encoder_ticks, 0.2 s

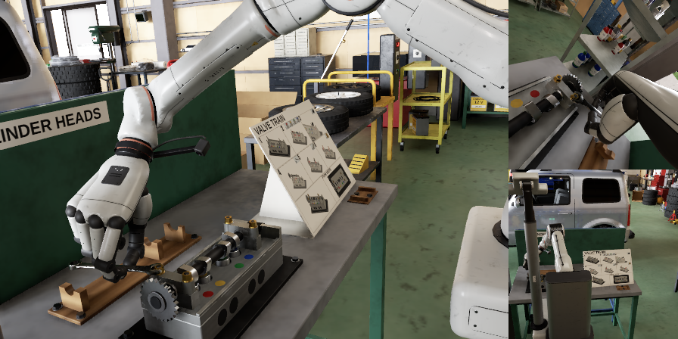R joints -11 49 74 26 77 -142, 674 272 108, 8 10 -99, -27 96 8, 0, tips 25 52 154, 26 81 156, 9 64 89, -14 62 79, -31 59 72. Torso joints 570. Base. Camera 151 724 476, 48 -83 -29, -87 -48 -6
1927,2600,2886,2340,2925,432,0,25,52,154,26,81,156,9,64,89,-14,62,79,-31,59,72,570,0,0,2048

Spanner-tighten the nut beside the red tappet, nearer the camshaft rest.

1931,2586,2912,2357,2901,444,1,26,62,150,28,70,150,9,64,89,-15,62,79,-31,59,72,570,0,0,2048
